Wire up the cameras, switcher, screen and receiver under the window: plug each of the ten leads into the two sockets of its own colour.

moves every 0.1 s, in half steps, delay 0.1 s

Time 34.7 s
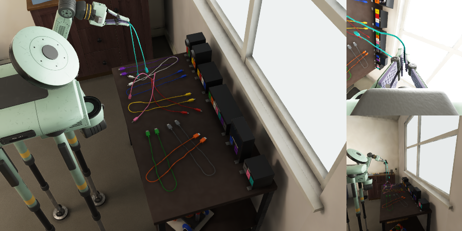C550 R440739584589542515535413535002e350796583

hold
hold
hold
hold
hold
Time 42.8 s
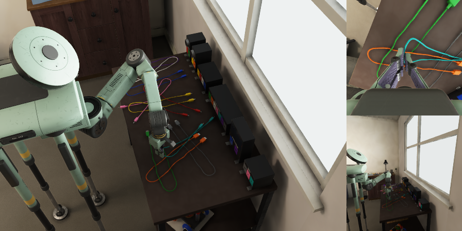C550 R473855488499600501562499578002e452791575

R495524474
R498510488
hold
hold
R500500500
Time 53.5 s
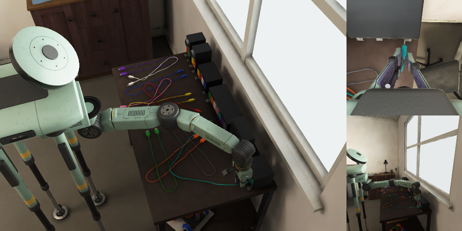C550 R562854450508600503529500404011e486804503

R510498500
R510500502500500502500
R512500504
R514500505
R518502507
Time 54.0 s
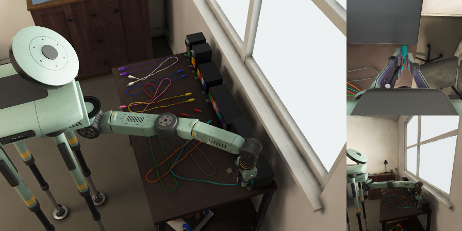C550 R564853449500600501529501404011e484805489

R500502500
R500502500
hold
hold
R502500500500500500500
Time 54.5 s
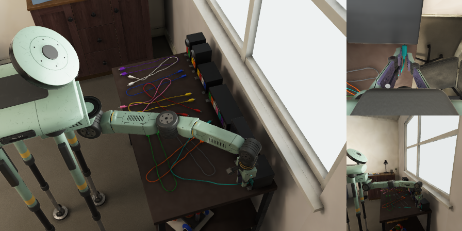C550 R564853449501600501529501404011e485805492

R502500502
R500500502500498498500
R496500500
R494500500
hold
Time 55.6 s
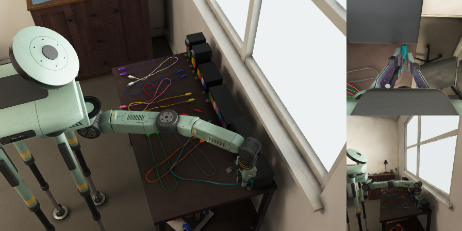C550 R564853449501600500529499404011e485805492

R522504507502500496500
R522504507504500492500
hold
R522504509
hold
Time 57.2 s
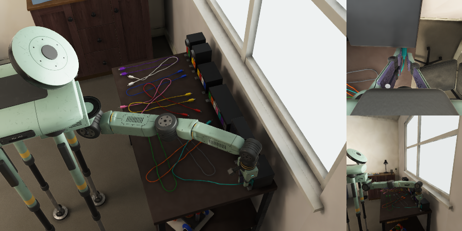C550 R566853450504600502530501405011e484805489

R520502507500498492500
hold
R520502507502500488500
R518504509501504486500
R518504507502502488500
R518502507500498494500
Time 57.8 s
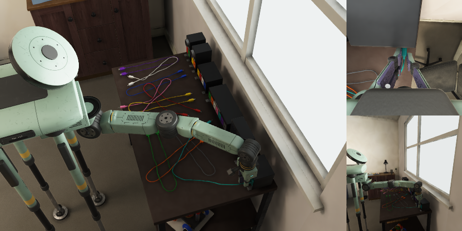C550 R566853450507600503530500405011e485805494

hold
hold
R520504507504500488500
R522504509503502484500
R524502509502498490500
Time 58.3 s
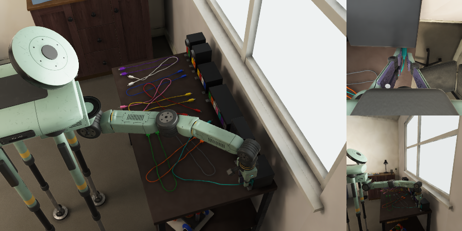C550 R566853450508600503531501405011e485805494

R524500507498494498500
hold
R522502509500502492500
hold
hold
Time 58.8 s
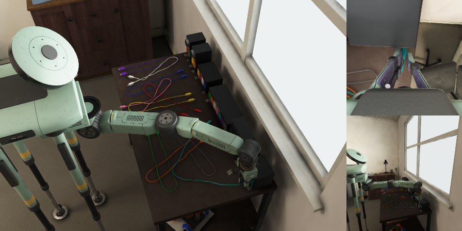C550 R566853449507600503532501405011e485805492

R526502509500496494500
R528502509500494494500
R526502509502500488500
R526504511503504482500
hold
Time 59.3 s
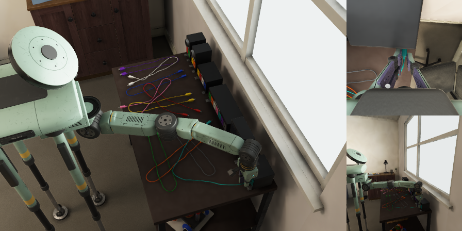C550 R567853450507600503532501405011e484805491

R520500507500498492500
R520500507500496494500
hold
hold
R510500504500498496500
R500500502500500498500
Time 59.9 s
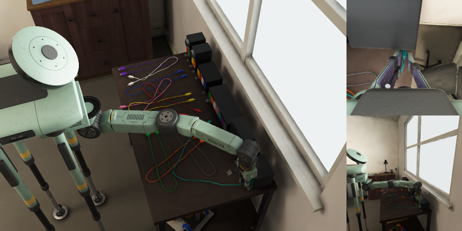C550 R567853450509599504532500405011e485805494

R498500500
R500498502500500500500
R500498502
hold
hold
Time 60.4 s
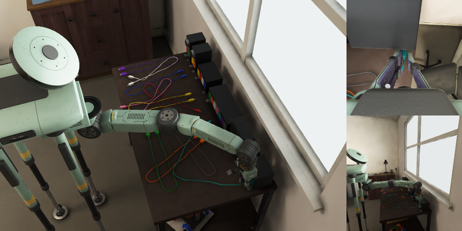C550 R567853450510599503531500405011e485805496

hold
R498500500500498500510
R498500500500498500506
hold
hold
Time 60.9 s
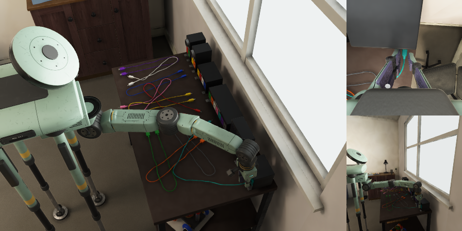C550 R566853450510599503532500405017e485805496

R500496500
R500488500
R492474512
R481454537
R471454571500496498500
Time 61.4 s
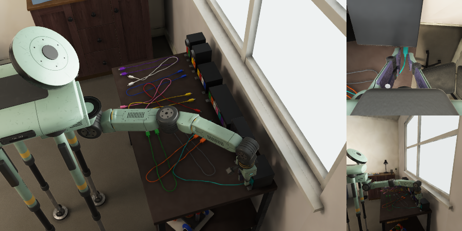C550 R565849451510599503532500405017e485803498

R462474598502492496500
R458494610502488496526
R456500616502484496500
R455500618502482496500
R456500616502482496500
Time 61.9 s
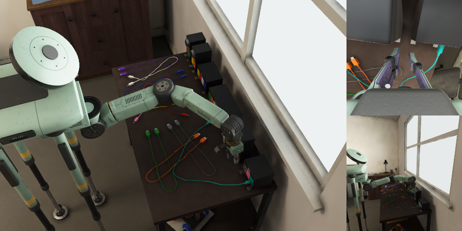C550 R555844478514599506541500409025e482797532

R457502618502482496500
R457500618504482496500
R458500614504484496500
R458500616504484496500
R457502618504482496500
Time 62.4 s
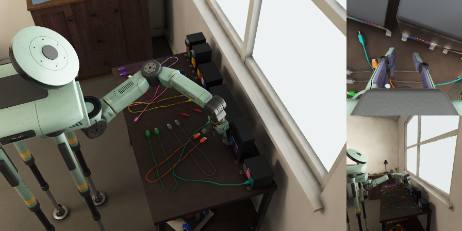C550 R543844508519598511555499416043e468795560

R456502616504482496500
R460506608504486498500
R464514599502490500500
R473522577502494500500
R484524549502496500500
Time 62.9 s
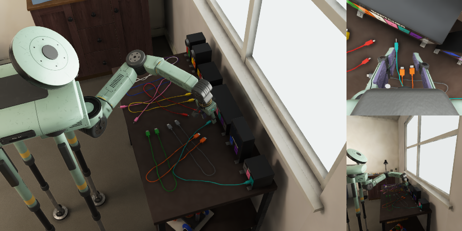C550 R533847537520597516565499424043e449794579

R493518520
hold
R500502502
hold
R500500500
hold
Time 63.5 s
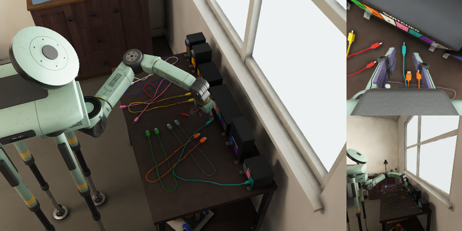C550 R531850541520597517565500424043e445796582

hold
R500506500496500504480
R500516500492500508500
R500532500488502512500
R502544500487502517500
R502550500
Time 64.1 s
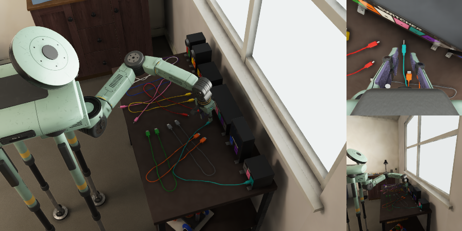C550 R531854541513599511565499424025e446799582

R500546500496500504500
R498532500
R500520500
R502510500
hold
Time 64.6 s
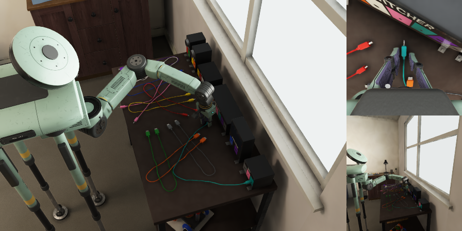C550 R531863541510599508565500424023e448804582

hold
R500500500500500500477
hold
hold
hold
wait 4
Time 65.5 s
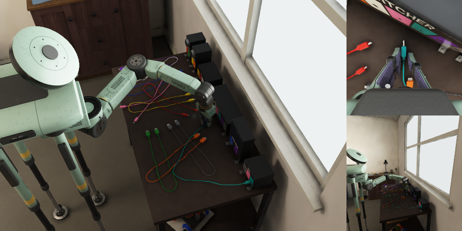C550 R531864541510599508565500424013e448805582

hold
hold
hold
hold
R500482500e500500500
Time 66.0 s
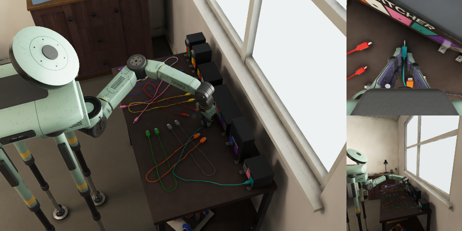C550 R531864541510599508565500424011e448805582

R498462500500502500500
R496442502502516500500
R494430504502532500500
R488436502500546500500
R484452499500554500500
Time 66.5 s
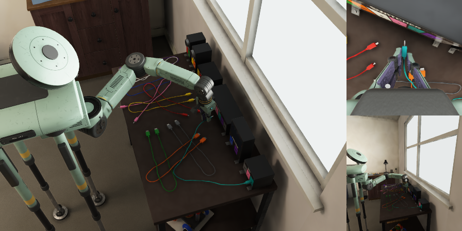C550 R531853541511599507556500417011e447801582

R504496500500540500500
R528534503500520500500
R534540505500508500500
R524526505
R510510504
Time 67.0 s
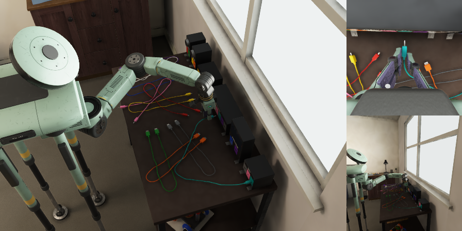C550 R534852542512599503529500404011e447803582

R504504502
hold
hold
hold
R506498500
R514496501
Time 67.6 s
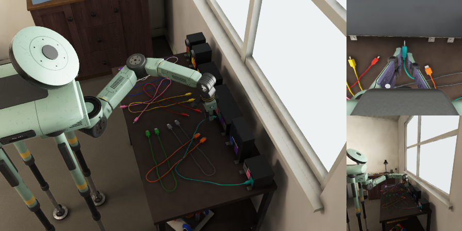C550 R535853542513599504529500404011e448803582

R516498503
R516500505
R518502507502500498500
R524500505502500496500
R526502505502500494500
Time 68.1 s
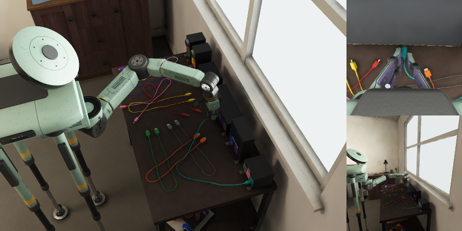C550 R539853543512599504529500404011e450803580

R526502507502500490500
hold
hold
R508500502500500496500
R498500500500500498500
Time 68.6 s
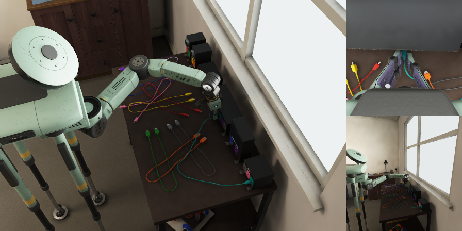C550 R540853544513599504529501404011e451803579

R496498500500500500500
hold
hold
R498498498500500500510
R498498498500500500506
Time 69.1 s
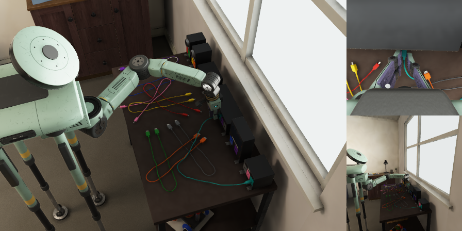C550 R540853544513599504529500404011e451803580

hold
hold
hold
R498494500
R494484504
R475466523500498500500
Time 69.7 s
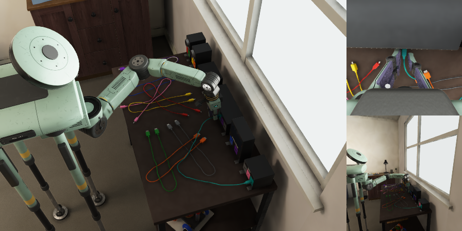C550 R540853544513599504529500404017e451803580

R452456544500494502500
R433472569498484504500
R423494585498472504526
R419508591498464506500
R421510591496462506500
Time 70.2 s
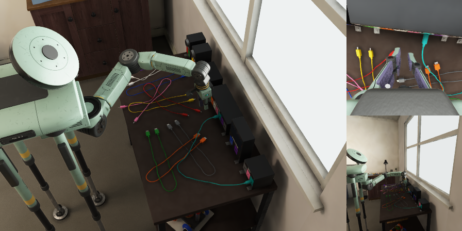C550 R526846557511599505540500408018e437799588

R423508589494462506500
R422508593494462506500
R421508591496462506500
R423510591496462506500
R423510591494464506500
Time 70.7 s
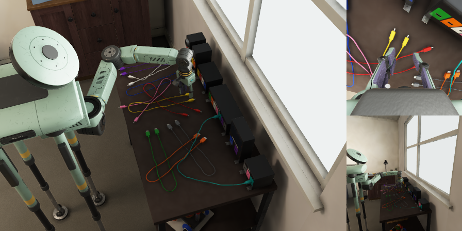C550 R505848581505600504570499428043e414801596

R423508591494464506500
R429508587496470504500
R437506576498478502500
R454506554500488502500
R469504535
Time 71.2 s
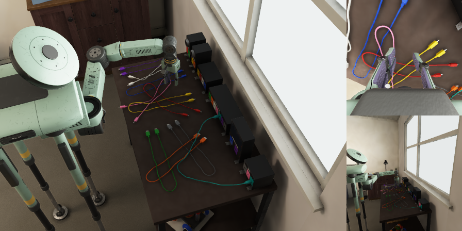C550 R486850604501600500587499451043e396803598

R489502514
R496500504
hold
hold
R502500500
hold
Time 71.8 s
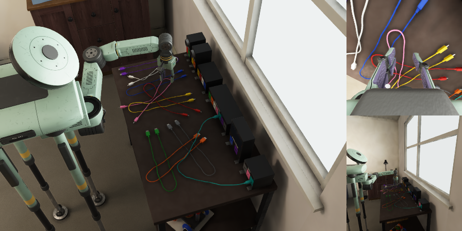C550 R482851609500600500588500453043e393803598

hold
hold
R500520500500502500471
R500542502500506500500
R500556502
R500554500
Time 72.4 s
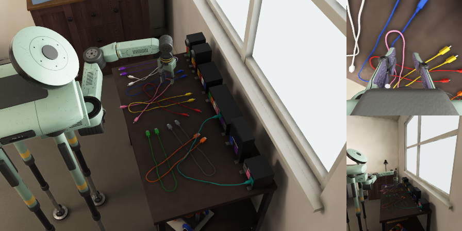C550 R482855609500600500587500451040e393805598

R500542500500502500500
R500526500
hold
R500502500
hold
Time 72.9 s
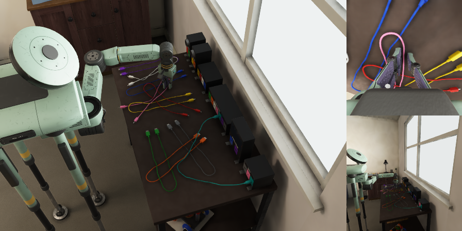C550 R482865609500600500586500450014e392810599

R500500500500500500486
hold
hold
hold
hold
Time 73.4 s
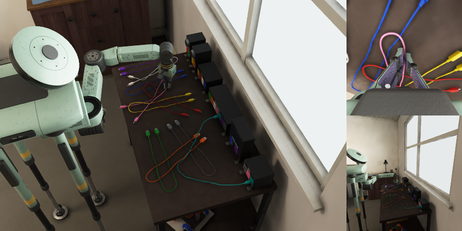C550 R482865609500600500586500450004e392810599

hold
hold
hold
hold
hold
R500482500
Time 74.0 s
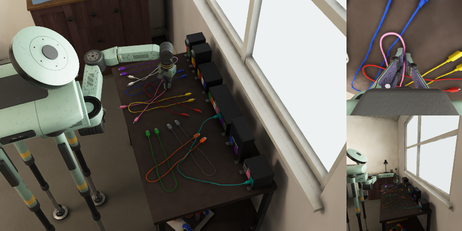C550 R482865609500600500586500450003e392810599

R500458500
R494424494
R485396485500500498500
R469382471500498488500e458462490
R454382460499496480500e427468485
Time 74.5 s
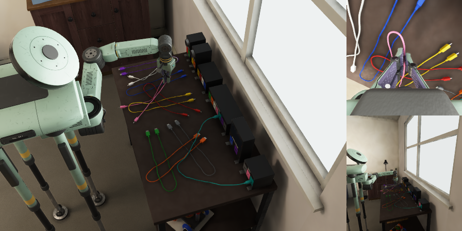C550 R481850608501600501586500450003e391802598

R450388458499492474500e417476481
R452382458497490468500e415480477
R461382465497488466500
R467376473497488464500
R473376479495488464500
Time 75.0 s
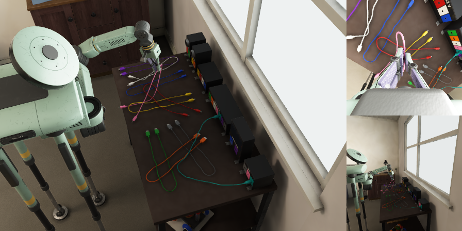C550 R469818597526597502587478456003e371796592

R475374481495488462500
R479376485495488462500
R482372489493488462500
R486374491492488460500e475488485
R488374490492490460500e477488485
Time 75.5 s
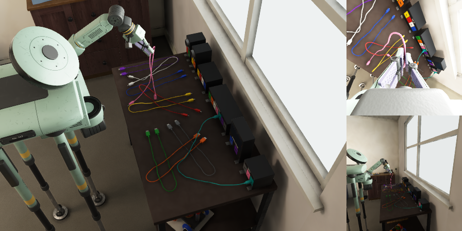C550 R463785592556583503579448467003e360793587

R486372491492490458500
R486374491490490458500
R488380492492492456500
R488382492494496456500
R490394494496498458500
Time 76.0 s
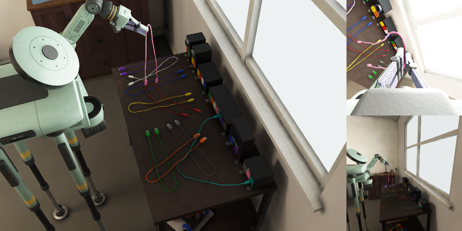C550 R459751589582557504556421478003e356790584

R492412494499498464500e496500498
R496440496499498478500
R498464498500500490500
R500482500
R500494502500500498500
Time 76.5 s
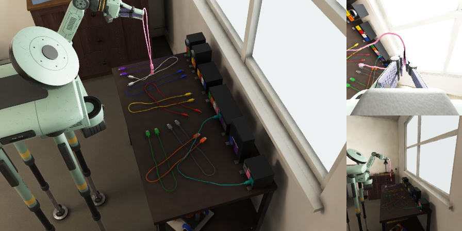C550 R457731588593535505535409479003e356789584

hold
hold
R500502500
hold
hold
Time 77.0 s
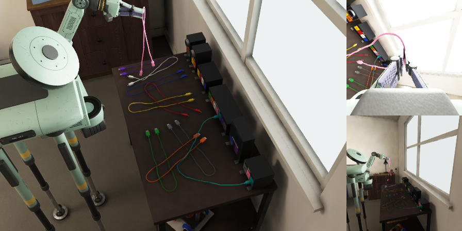C550 R457730588594534505535408479003e356789584

R498512498506502502500
R496526494512506506500
R496538488528514511500
R497546480547524516500
R501554474561532520500
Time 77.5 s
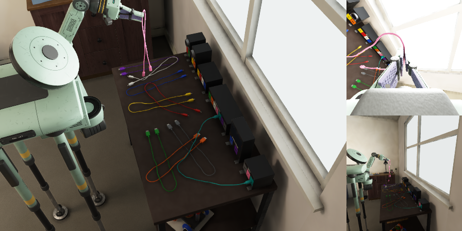C550 R456735587593537504537413468003e356792585

R503554468565540522500
R505550464563544522500
R508548460559544520500
R514550447547542518500e529504513
R518554435533538517500e528500511
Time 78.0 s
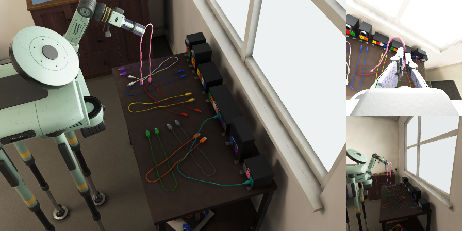C550 R457749578585553498527453416003e363796589

R525560419513532522500e535498513
R530564409491520524500e536492511
R532568401481514529500e534486507
R530570403481512529500e536486507
R532574405483510531500e542482506
